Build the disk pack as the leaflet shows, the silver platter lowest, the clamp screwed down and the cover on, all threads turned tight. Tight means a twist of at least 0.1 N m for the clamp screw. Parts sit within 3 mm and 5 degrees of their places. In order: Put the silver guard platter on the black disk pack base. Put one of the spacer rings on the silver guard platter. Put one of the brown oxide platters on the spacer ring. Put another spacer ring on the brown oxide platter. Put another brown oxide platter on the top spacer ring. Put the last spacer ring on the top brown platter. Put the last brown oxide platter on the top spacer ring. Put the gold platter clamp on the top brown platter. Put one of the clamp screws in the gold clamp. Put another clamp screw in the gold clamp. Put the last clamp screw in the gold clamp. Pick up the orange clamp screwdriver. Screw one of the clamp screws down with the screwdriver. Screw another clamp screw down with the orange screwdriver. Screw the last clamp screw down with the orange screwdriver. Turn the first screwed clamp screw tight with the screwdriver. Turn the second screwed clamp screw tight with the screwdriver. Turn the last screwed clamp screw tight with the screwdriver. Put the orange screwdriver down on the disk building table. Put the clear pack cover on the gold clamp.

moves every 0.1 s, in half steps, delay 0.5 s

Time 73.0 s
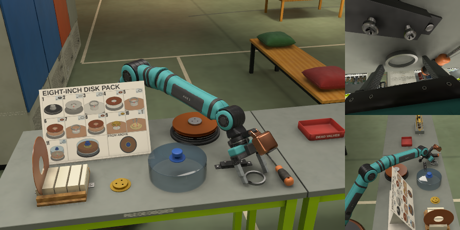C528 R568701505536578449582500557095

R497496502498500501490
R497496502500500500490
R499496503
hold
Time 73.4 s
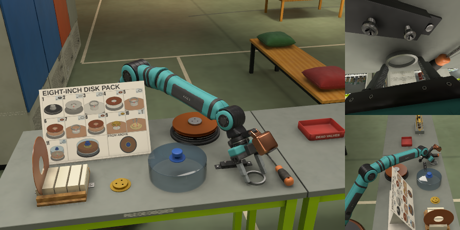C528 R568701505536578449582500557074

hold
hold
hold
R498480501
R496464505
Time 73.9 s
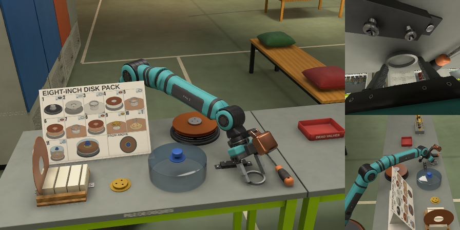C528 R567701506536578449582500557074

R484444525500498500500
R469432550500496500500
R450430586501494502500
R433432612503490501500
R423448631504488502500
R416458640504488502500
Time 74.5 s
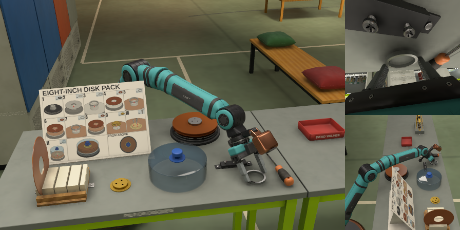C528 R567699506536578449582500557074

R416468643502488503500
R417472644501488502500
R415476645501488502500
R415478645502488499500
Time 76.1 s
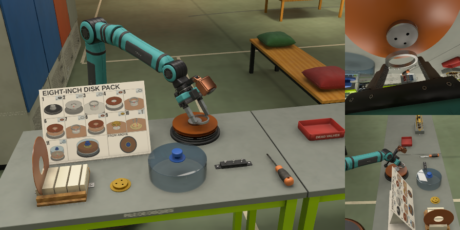C528 R520681587547578458566500575074

hold
R498506501
R499514503
R499518503
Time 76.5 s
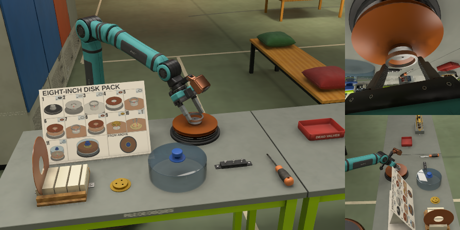C528 R518683591547578459565500576074

R499516503
R498516504
R497516502
R497512502
R498506501
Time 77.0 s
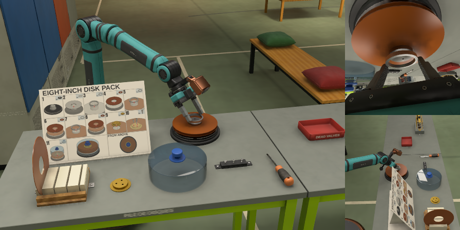C528 R518685591547578459565500576074

hold
hold
hold
R498498504500500500511
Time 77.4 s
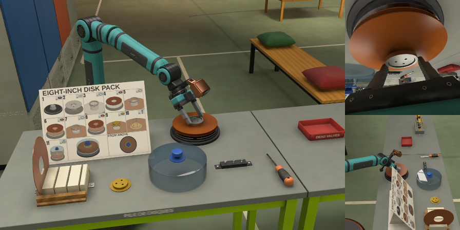C528 R518688591548578459565500576074

hold
hold
hold
R498488501
R495476499
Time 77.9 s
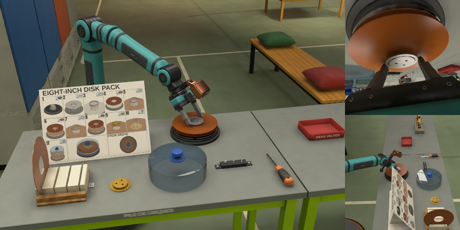C528 R518688591548578459565500576080

R483454491502502503500
R465432483503504505500
R443412468506508510500
R419398459505510513500
R401392448506514515500
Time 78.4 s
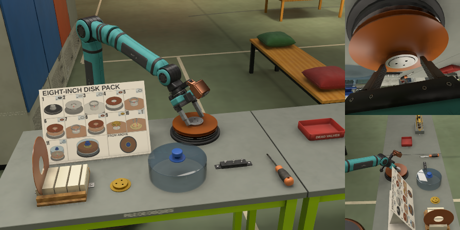C528 R518687591547578459565500576085

R387392443505516518500
R377398441506518515500
R370406438505520513500
R364414439504522511460
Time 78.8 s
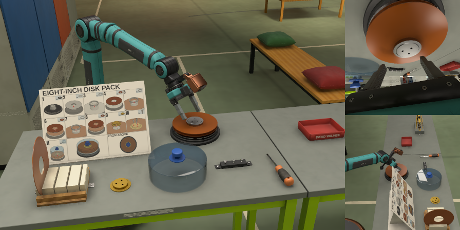C528 R510676587543581460567501574085

R360422437503522510460
R358430436503522510460
R356436433504522507463
R355444431503524505500
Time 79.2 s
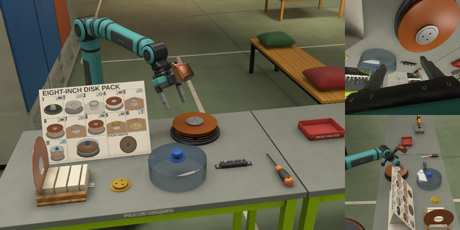C528 R492659577532586460574504568085

R354452426504524502500
R352460423504522502500
R352470419503522501500
R352478419500522500500
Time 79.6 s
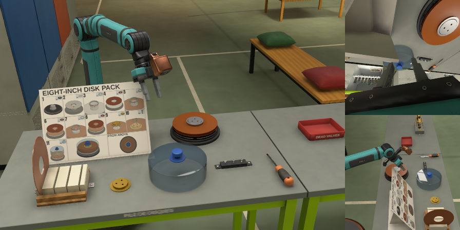C528 R469647567524588459581506558025

R352486419499524498500
R349494421496524498500
R349502421494524497500
R349508421491524496500
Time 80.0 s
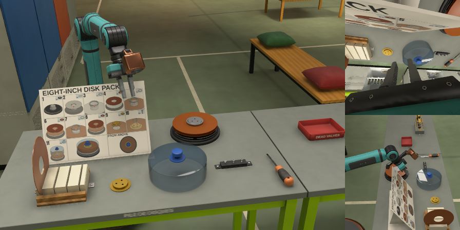C528 R443640553517589458588505547025

R349514421490524494500
R351520421490524494500
R352528419488524495500
R363534422488522495500
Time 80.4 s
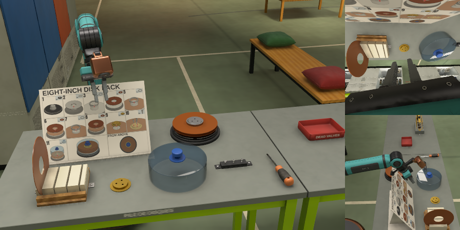C528 R422639542514589456593503536025

R379536426488520495500
R405536439491516496500
R432532454
R458522471496506500500
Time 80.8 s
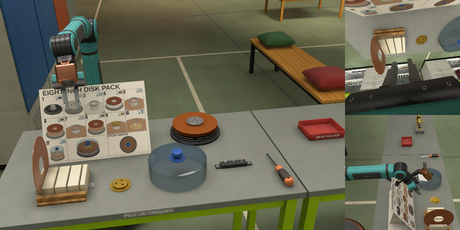C528 R398642529511586450597501524025

R479512484
hold
R497498499498502501500
hold
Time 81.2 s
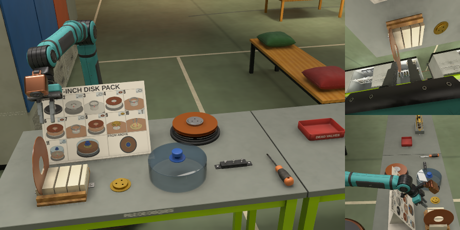C528 R381648518509583445599499515025

hold
R498508497
R496518489
R494532478
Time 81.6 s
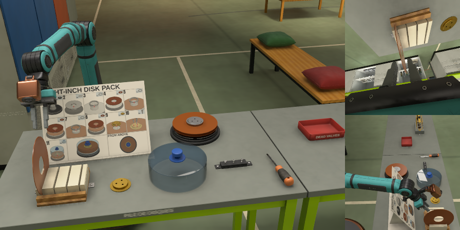C528 R379650516508582444599500513025

R495538471
R498540471
R501534477
R502522487
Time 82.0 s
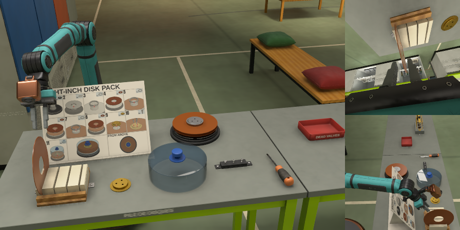C528 R378652515507582443599500513025

R501508495
hold
hold
R499498503500500500475
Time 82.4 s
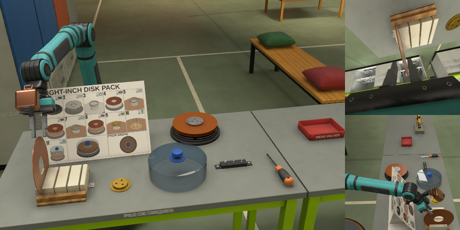C528 R378658510507582443599500513025

hold
hold
hold
R501492502
R501482502
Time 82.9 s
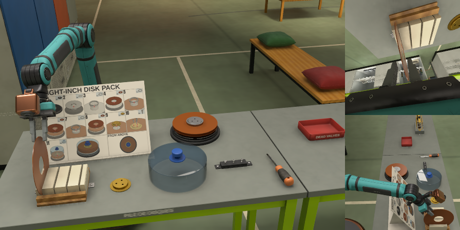C528 R378659509507582443599500513025

R501464502
R499442503
R499420503
R499402503
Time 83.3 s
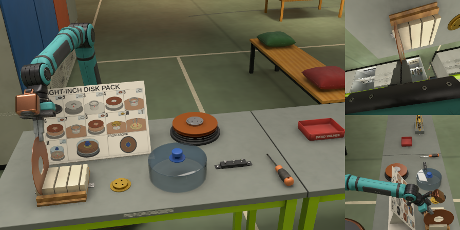C528 R378659509507582443599500513001

R499394503
R499400503
R498416501
R498438501
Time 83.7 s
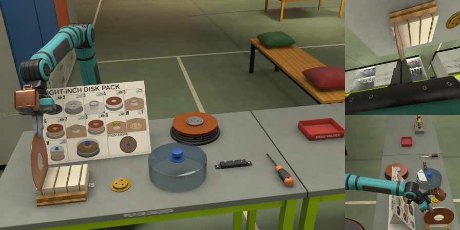C528 R378650509507582444599500513001

R500458500
hold
hold
R499494503
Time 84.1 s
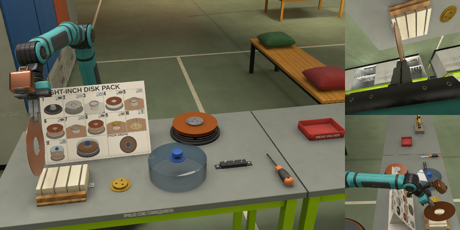C528 R378635510507582444599500513001

hold
hold
R507492508498494504500
R516488512499488510500
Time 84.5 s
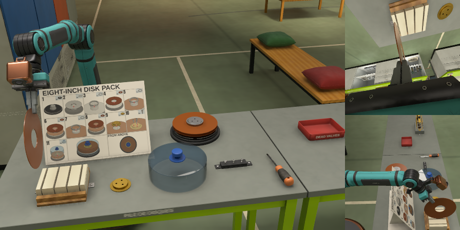C528 R378632509507582444599500513001

R533480522499478519500
R549474530500468528500
R564474539500458537500
R577474546500450544500
R583480549500448548500
R588484553501446550500
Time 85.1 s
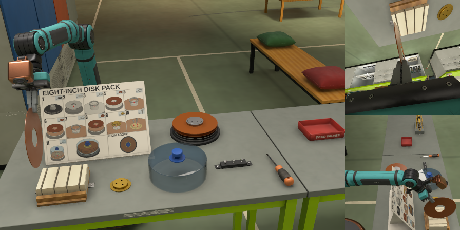C528 R379631510507582444599503517001

R591490554503446549500
R592494556503446549500
R594496557503446549500
R595498558503446549500
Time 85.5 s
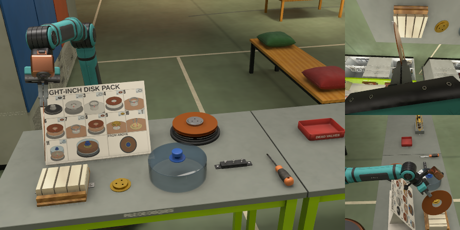C528 R390627516502584445589523539001

R596502560503446549500
R596504560503446549500
R596504563503446549500
R598508564504446551500
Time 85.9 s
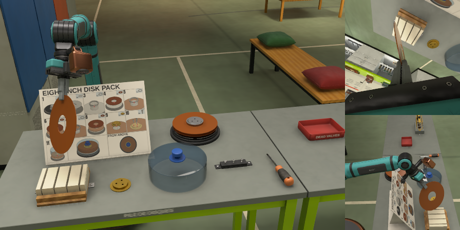C528 R404626524495584446564544563001

R598510564502448552500
R598512564502448552500
R598512566502448552500
R598514566503450554500
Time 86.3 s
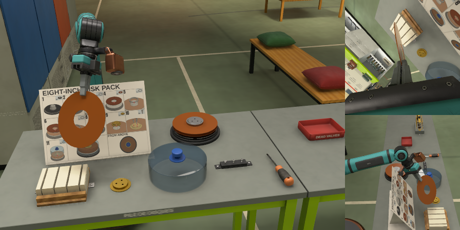C528 R420627533487582445527556578001

R598518566503450554500
R595520566501452555500
R593520567501452555500
R592522568499452556500
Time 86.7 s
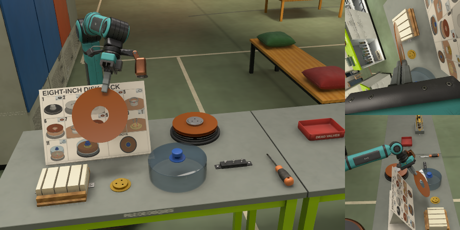C528 R439629544479578441481556580001

R590524569499452556500
R588528570498452557500
R585532569498454557500
R583534568496456558500
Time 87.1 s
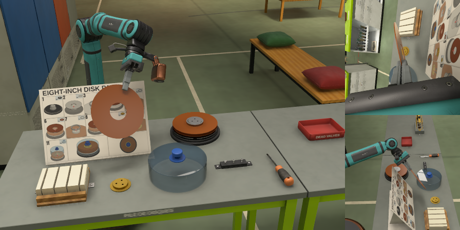C528 R453632553474572436448545572001

R580536567494456559500
R575540568494458559500
R571542568493458560500
R568544567494460561500
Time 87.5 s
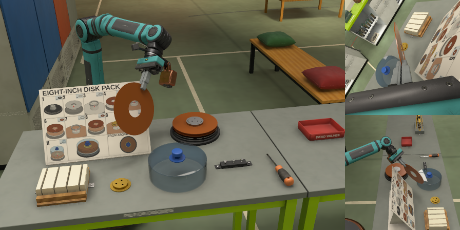C528 R469637565470562427416520551001

R564546565492460562500
R560546565492462562500
R557548564490462563500
R553550564490464563500
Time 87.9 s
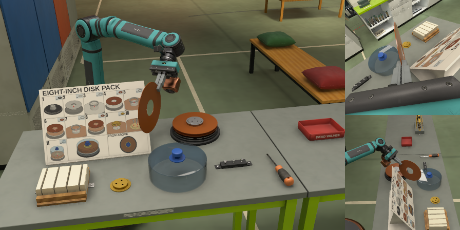C528 R481643575470551419405495532001

R552552563490464563500
R548554560487466563500
R545554559487466563500
R543556559486466563500
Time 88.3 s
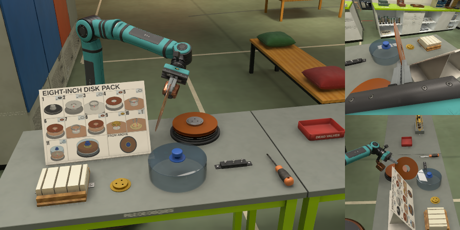C528 R492651585474537411408462511001

R540556558487466565500
R539560556487466565500
R538562554486468563500
R537566553485468562500
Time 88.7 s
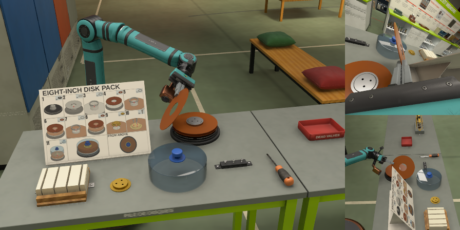C528 R500660594482524405427432497001

R531564547485470559500
R527562542486474552500
R519550533489480541500
R513536523491486528500
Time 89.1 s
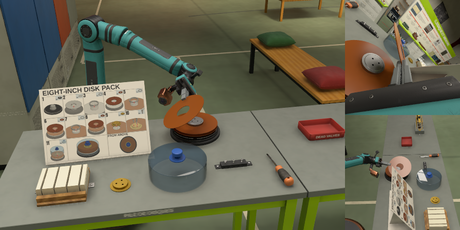C528 R507670603494512401457410491001

R505520513494492517500
hold
hold
hold
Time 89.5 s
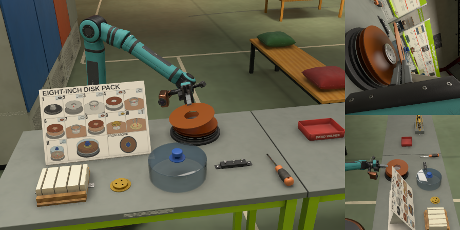C528 R513680611508505400490401494001

R499496503
hold
R499498503
R498504501
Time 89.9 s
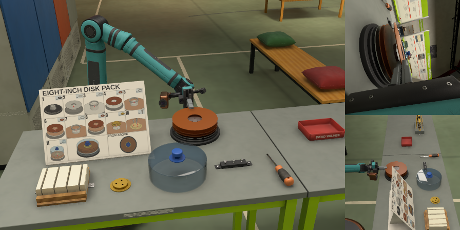C528 R514685613512503401501400497001

R498508501
R498510501
R499508503
R499504503
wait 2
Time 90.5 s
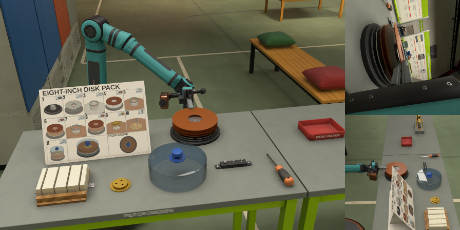C528 R514685612512503401501400497001

hold
R498498501500498500510
R498498501500498500506
R496498509
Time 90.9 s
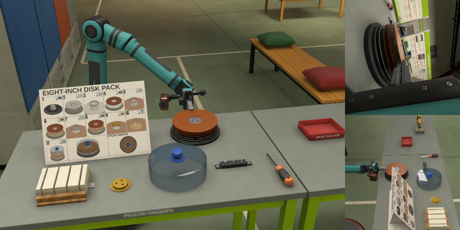C528 R514687613512503401500400497001

R496496521
R495494535499502498500
R494490545500502496500
R492484542501508486500
R491474528503514468500
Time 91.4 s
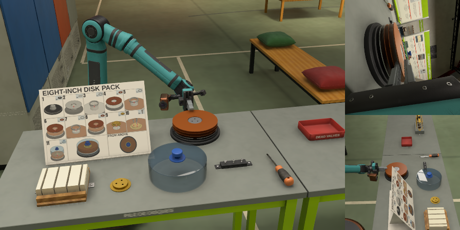C528 R514687612513503401501400497004

R489466513504522451500
R489464501505526440500
R489466497504530434500
R491468496504530431500
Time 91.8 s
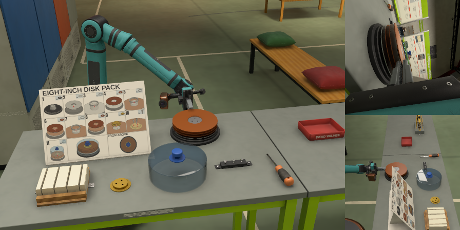C528 R513686618512503401498400497004

R490472494504532431500
R490474494504532431500
R491478492503532432500
R491480492501532433500
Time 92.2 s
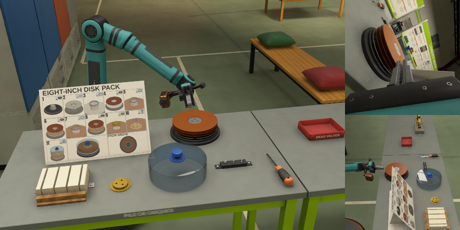C528 R512682620501504400473404496004

R492480491501534433500
R492482491501534433500
R492484491501534433540
R494486490501534433540
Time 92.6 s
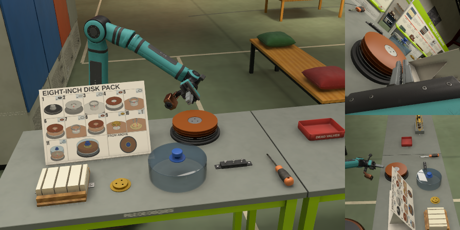C528 R510677618484509402434425504004

R494488490498534432540
R496490489498536432540
R495492487497536435523
R497492486497538435500
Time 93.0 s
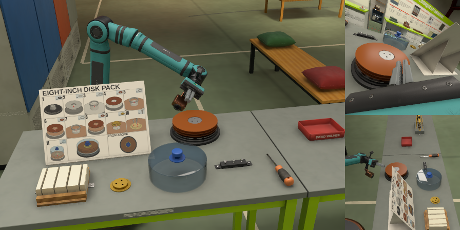C528 R509675617472517405415450516004

R497494483496538436500
R500496484496538436500
R500496484494538437500
R499496482494540437500
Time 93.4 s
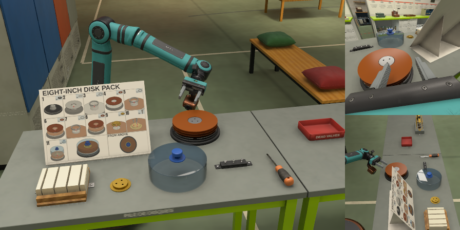C528 R509674615463529412407485534076

R501498481494540437500
R502500480494542437500
R502500480492542438500
R503500482492542438500
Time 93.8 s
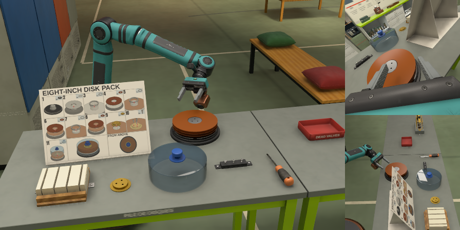C528 R509673612457542420418519553075

R504502479492542438500
R504502479492542438500
R506502478493544439500
R506502478493544439500
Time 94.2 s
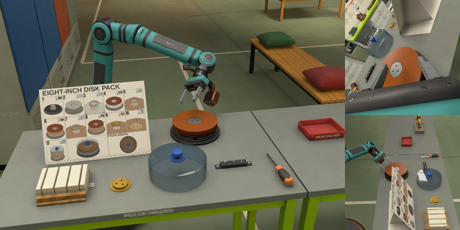C528 R509673608457556429448549570075

R509502479495544438500
R509502479495544438500
R509502479495546438500
R509502479494546441500
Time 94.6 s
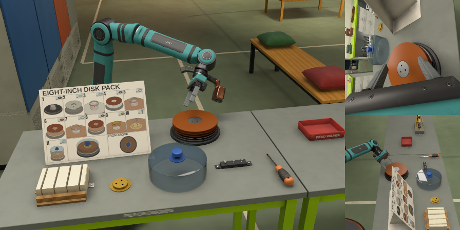C528 R510674604461565435481563575075

R508502477494546441500
R509502476494546441500
R509500476496546440500
R511500475496546440500
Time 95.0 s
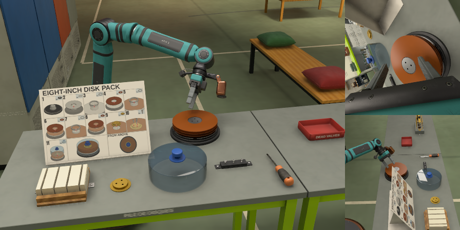C528 R511675601470575442523565572075

R512500477497546442500
R512502477497548442500
R512500477497548442500
R510500478498546444500
